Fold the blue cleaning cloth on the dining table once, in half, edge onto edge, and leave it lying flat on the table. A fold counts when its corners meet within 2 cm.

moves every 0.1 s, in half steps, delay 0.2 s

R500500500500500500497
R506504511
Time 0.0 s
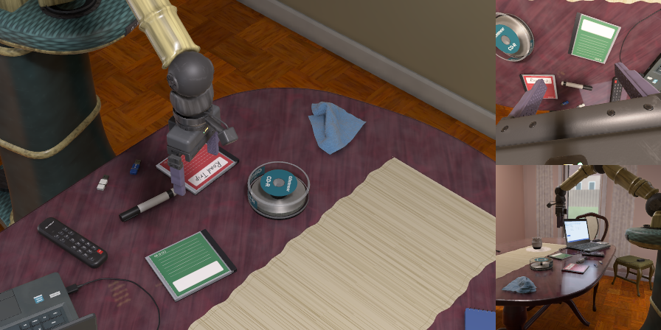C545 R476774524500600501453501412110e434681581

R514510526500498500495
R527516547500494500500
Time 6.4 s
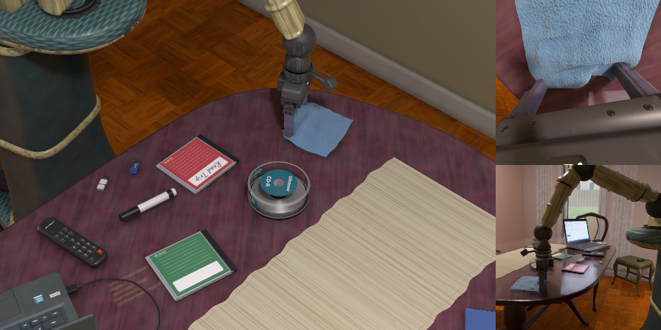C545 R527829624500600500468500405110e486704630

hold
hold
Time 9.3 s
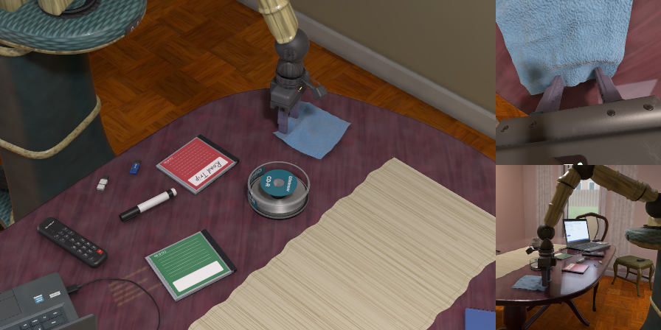C545 R523829620500600500454500411051e485702628

R493504495500504500516
R491504493500506500500
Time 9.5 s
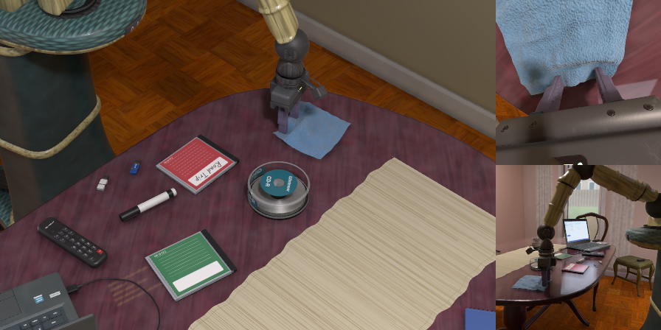C545 R523829620500600500454500411051e485702628

R493504493500506500509
R491504493
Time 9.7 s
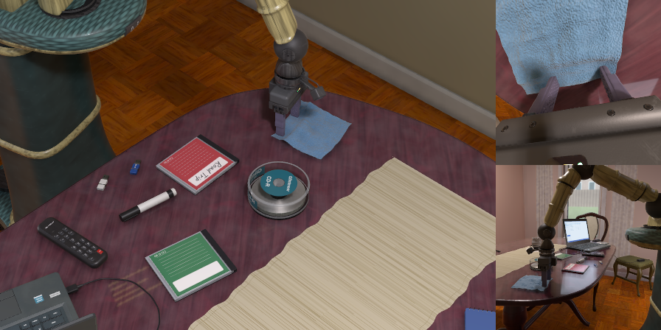C545 R522829619500600500452500412066e485702627

R491504493500504500508
R491504491500506500500
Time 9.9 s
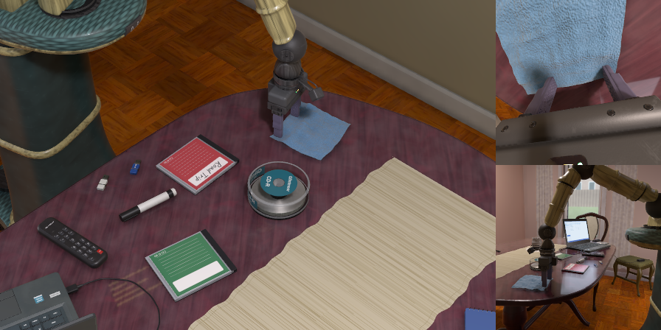C545 R522829619500600500450500413074e485702627

R491504493
R493504495500502500500
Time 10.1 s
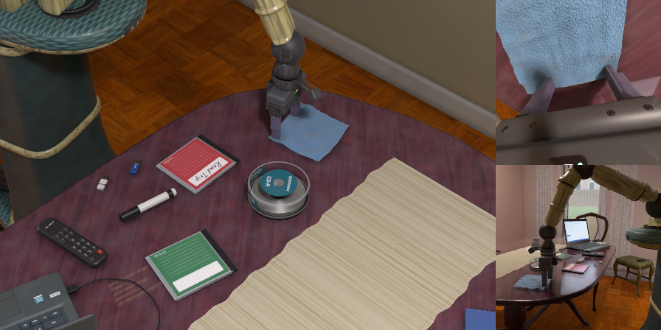C545 R521829618500600500449500414081e485701627

hold
hold
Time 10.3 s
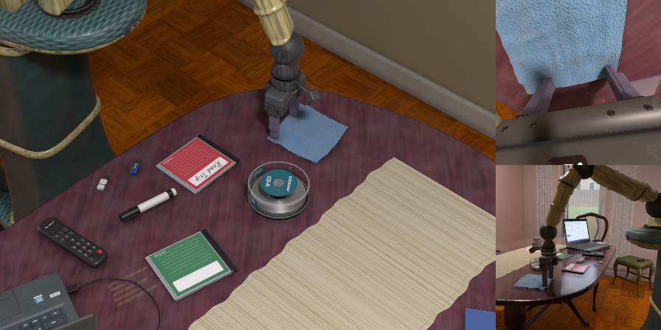C545 R520829618500600500448500415081e484701626

hold
R498484498
R499466496500500500490
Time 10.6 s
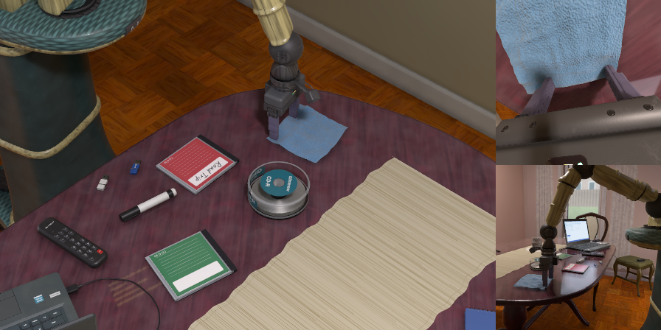C545 R520829617500600500448500415082e484701626

R502458484500502500500
R504462469500502502468
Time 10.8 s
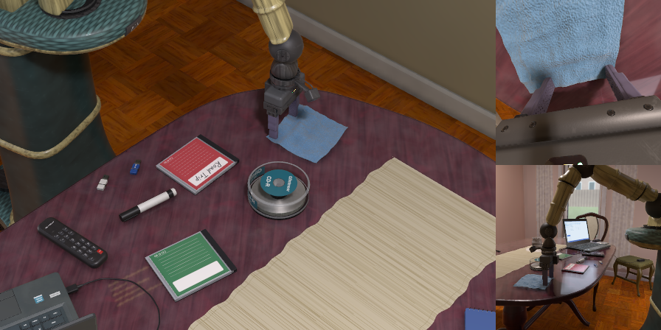C545 R520827617500600500448500415083e484700626

R509474446500504500500
R513482432500504500480e485504452
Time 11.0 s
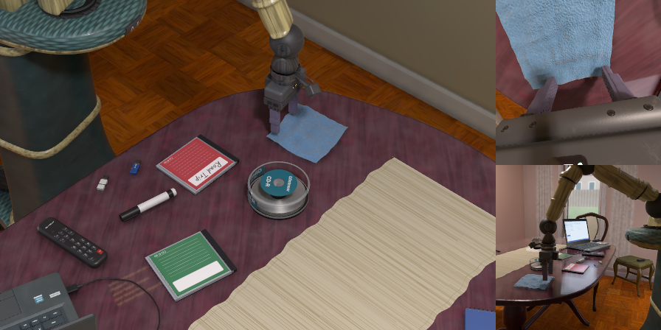C545 R520823615500600500447500415062e482696626

R512490428500504500500
R511496436
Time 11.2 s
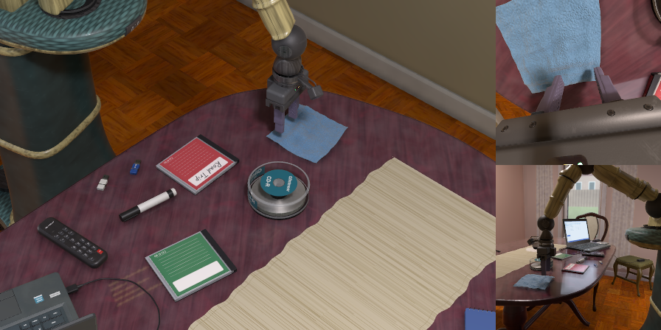C545 R521820609500600500446500416040e480695623

R505498463500502500500
hold
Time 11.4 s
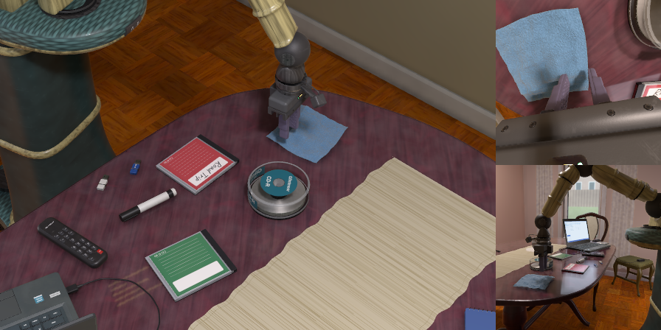C545 R523819601500600500445500417031e479697617

hold
hold
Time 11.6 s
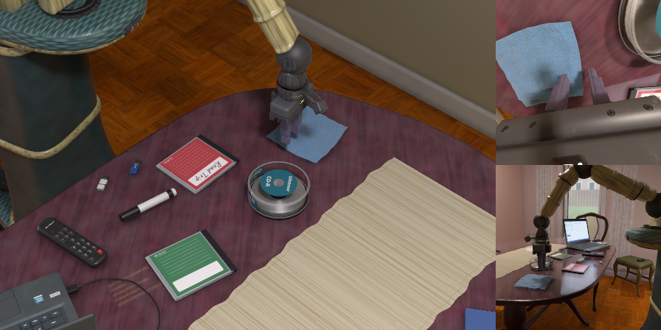C545 R523819598500600500444500417031e478698614

R502522500
R502542502500498500500
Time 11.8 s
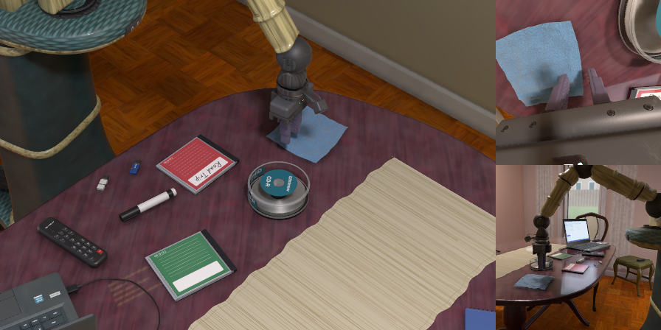C545 R523819598500600500444500417031e478698614

R500550502
R500544502
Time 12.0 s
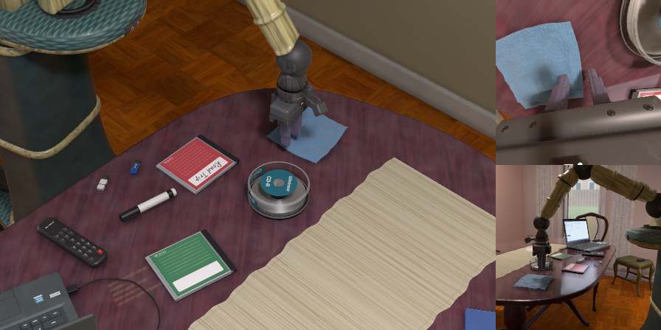C545 R523822598500600500444500417031e479699614

R500526500
hold
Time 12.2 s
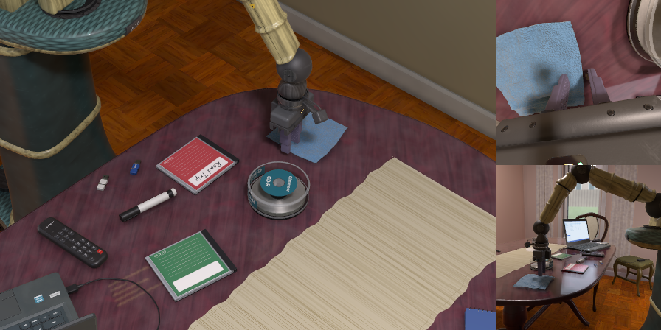C545 R523828598500600500445500417031e480703613

hold
hold
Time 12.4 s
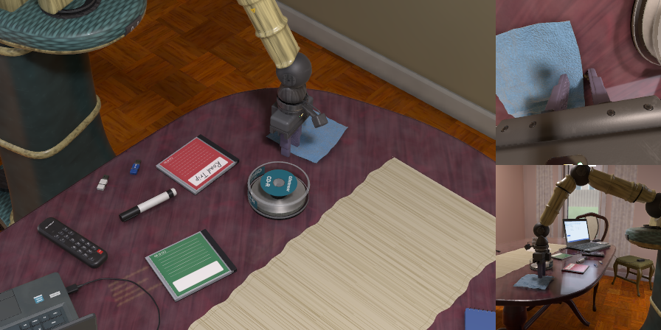C545 R523829598500600500445500417031e481706613

R500504502498500500494
R503504506498500500488
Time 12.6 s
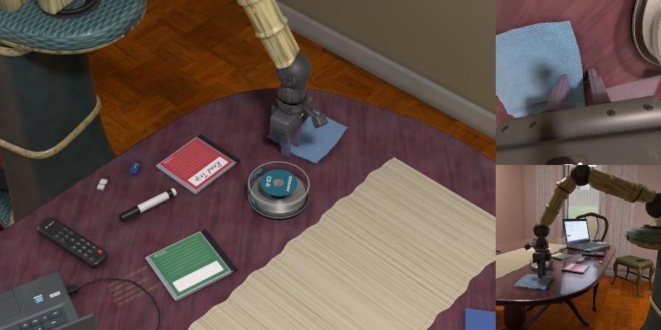C545 R523829598500600500445500417031e481706613

R503504506
R503504506500500500493
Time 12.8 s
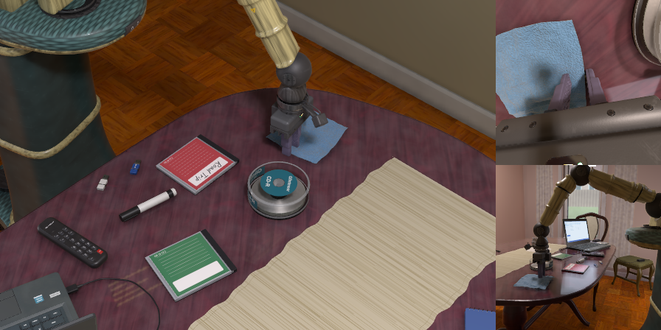C545 R524829598500600500445500416020e481706613

R503504508
R503504508500500500497
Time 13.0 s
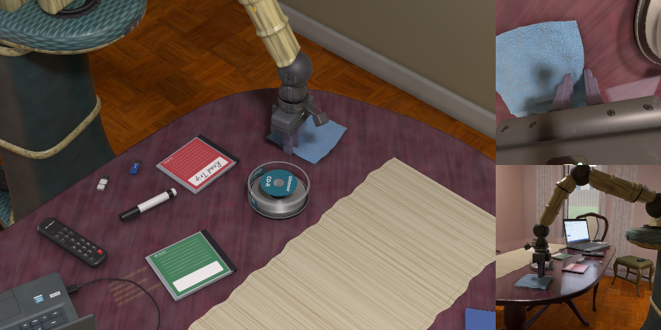C545 R524829599500600500445500416012e482706614

R503504508
R503504506500500502495
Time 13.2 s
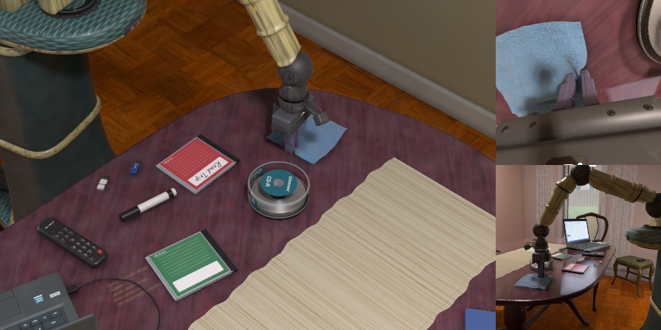C545 R524829600500600500445500416008e482706614

R503504508
R503504508
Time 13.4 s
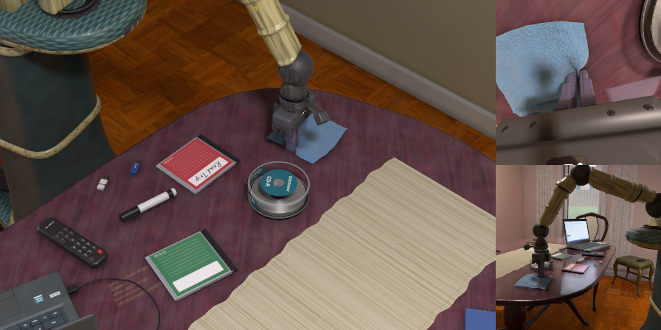C545 R525829600500600500445500416003e482706615

hold
R501502504
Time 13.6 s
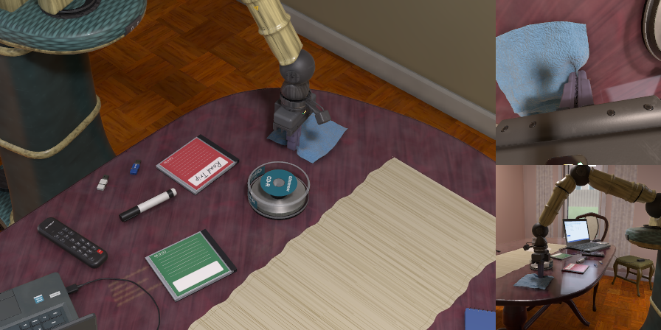C545 R525829601500600500445500416002e482706615

R503484508494502503500
R508464513489502508500
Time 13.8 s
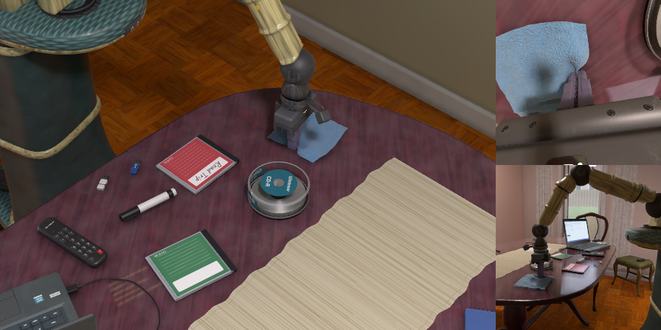C545 R525829601500600500445500416002e483706616

R513450522482500513500
R518452528474500516500
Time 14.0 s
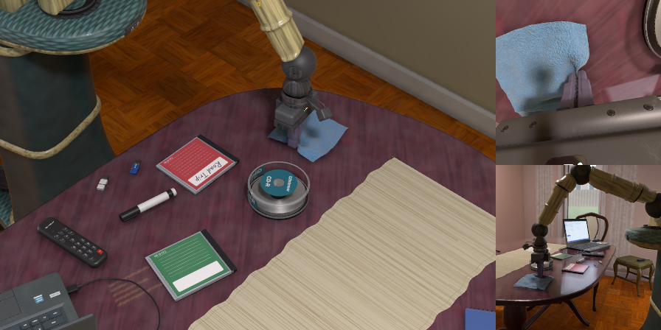C545 R526827602498600497445497417002e483705618

R523460535470500518500
R526468539471500520500
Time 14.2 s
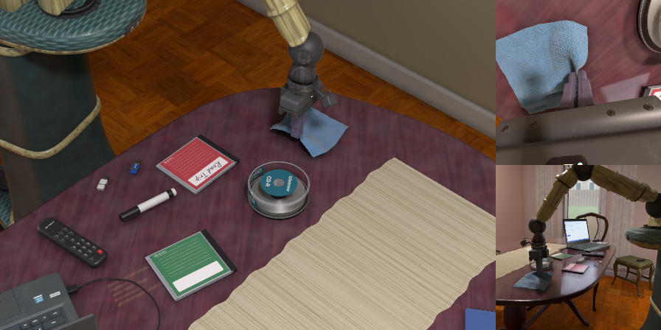C545 R527822604493599490445488417002e485703625

R526480541471500520500
R528492543470500518500
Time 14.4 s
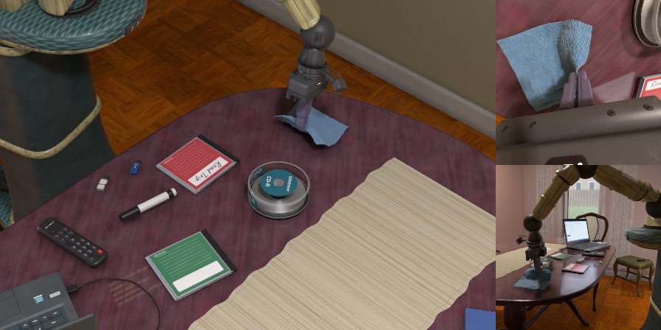C545 R530818609486597479446475419002e487703637

R531506546470500518500
R531518546472500518500
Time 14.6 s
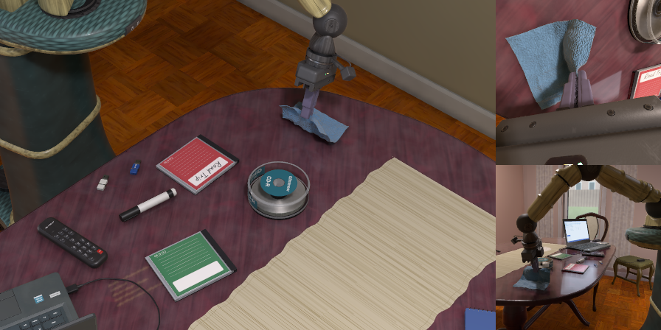C545 R533816613479593469449462423002e490707646

R526526541478500515500
R521528531483500510500
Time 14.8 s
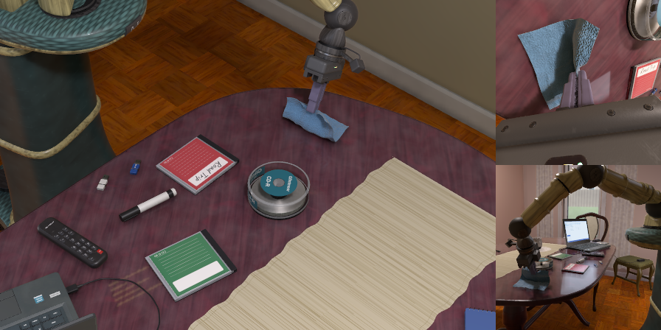C545 R536817618472587459452450428002e492714655

R510518517491500505500
hold
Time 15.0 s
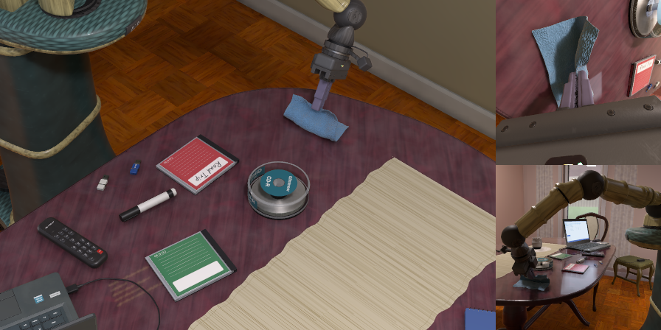C545 R539820622468582452455442432002e494725660

hold
hold
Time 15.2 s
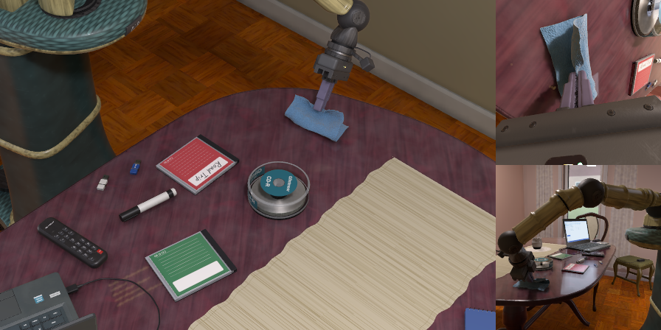C545 R540822623466580450456439434002e494732661

hold
hold
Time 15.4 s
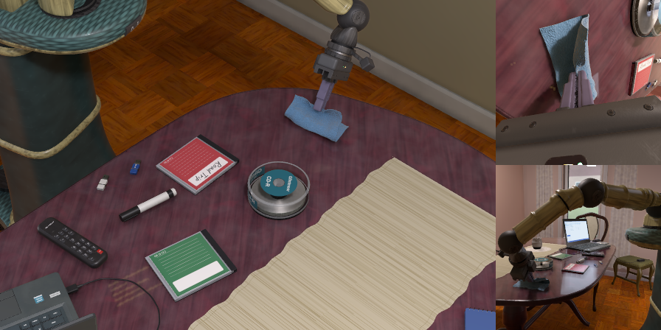C545 R540822623467580450456440434002e494732661

R508506511494508503500
R515514522490514503500
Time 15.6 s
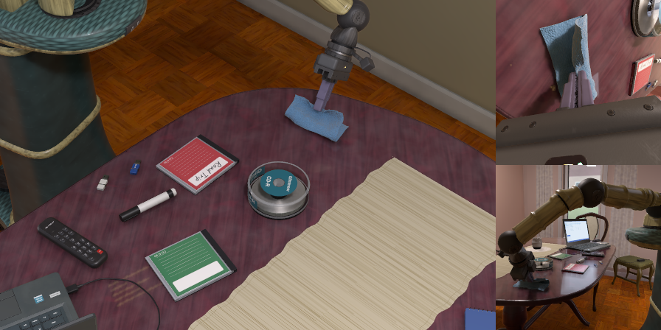C545 R540822623467580450456440434002e494732661

R513522520490508501500
R505522509492500497500
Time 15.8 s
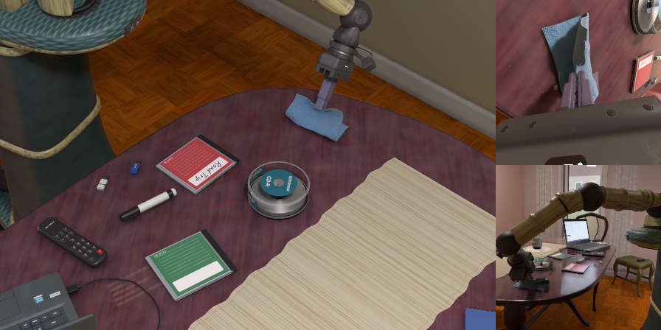C545 R541822625464578449454438437002e494735661

R501516504
R500508502500498498500
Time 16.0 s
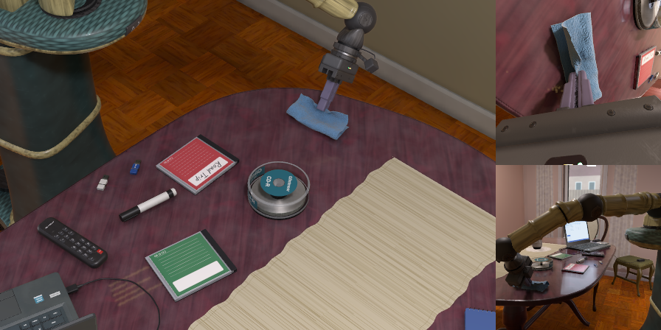C545 R543825627463576447453435440002e494744661

hold
hold
